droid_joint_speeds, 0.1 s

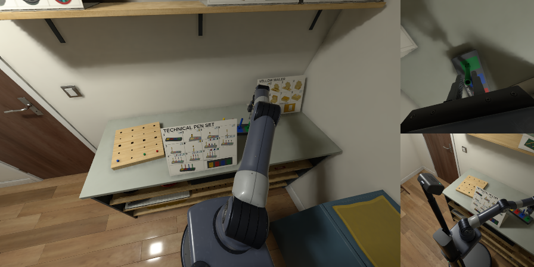R joints 29 75 24 0 80 71, 646 -332 941, 0 -1 -100, -98 18 0, 23. Torso joints 576. Base. Head -9 49. Camera 18 139 1598, 64 -11 -76, -16 -99 0

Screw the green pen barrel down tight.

[0.01, -0.02, 0.03, 0.01, -0.02, -1.97, 0.79, 0.000, 0.000, 0.000, 0.00, 0.00, 0.00]
